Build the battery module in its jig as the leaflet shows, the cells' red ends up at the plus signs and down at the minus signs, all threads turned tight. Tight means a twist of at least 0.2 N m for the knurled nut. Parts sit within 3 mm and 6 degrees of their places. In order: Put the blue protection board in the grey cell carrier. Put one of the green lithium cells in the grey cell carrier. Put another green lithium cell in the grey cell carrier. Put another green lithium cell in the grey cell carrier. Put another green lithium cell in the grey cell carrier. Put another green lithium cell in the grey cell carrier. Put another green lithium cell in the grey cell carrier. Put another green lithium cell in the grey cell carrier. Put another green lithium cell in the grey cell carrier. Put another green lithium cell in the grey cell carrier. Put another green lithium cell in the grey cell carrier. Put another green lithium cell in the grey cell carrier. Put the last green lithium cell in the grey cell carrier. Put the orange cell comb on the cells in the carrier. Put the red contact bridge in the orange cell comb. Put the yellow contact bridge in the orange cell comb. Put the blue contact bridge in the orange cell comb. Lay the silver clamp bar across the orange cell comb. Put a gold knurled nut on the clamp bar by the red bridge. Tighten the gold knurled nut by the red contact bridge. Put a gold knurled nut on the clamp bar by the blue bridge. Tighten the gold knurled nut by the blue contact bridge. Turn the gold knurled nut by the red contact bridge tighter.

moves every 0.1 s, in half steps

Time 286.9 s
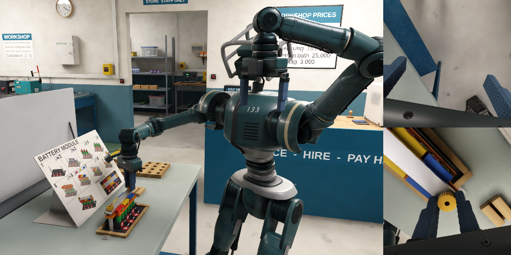C513 R439631522500600500436500577024e454583595 L549532441500600499564499423110e621498445

R502500501499622497500
R502500501499622497500
R502500501499620497500
R502500501498620499500
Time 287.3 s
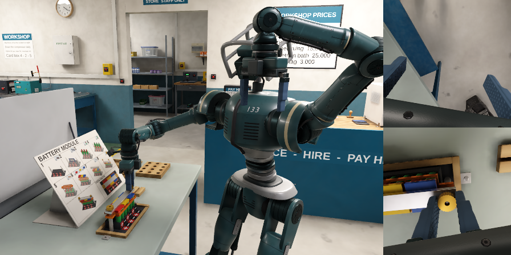C513 R439631522500600500520500598024e455586594 L549532441500600499564499423110e620498445

R502500501498620499500
R502500501498622499500
R500500500498622499500
R500500500498620499500
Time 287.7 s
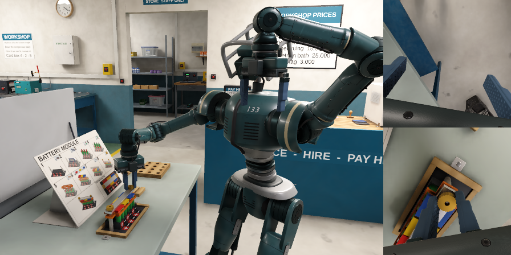C513 R439631522500600501589500545024e457589593 L549532441500600499564499423110e620498445

R500500500498612499500
R500500500498570499500
R500500500498528499500e499498502
hold
